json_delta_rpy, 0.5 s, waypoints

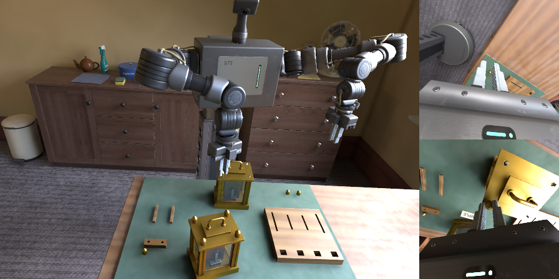R 460 -147 178, 0 0 -100, -37 93 0, 15. L 381 341 238, 0 0 -100, 99 17 0, 14. Base. Camera 1220 -407 765, -84 22 -50, 22 97 7

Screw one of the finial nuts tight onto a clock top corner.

{"right": {"position": {"x": -0.3, "y": -0.1, "z": 0.6}, "rotation": {"roll": -0.2, "pitch": 0.2, "yaw": 66.5}, "grip": 0.27}, "left": {"position": {"x": -0.5, "y": -0.3, "z": 0.2}}}
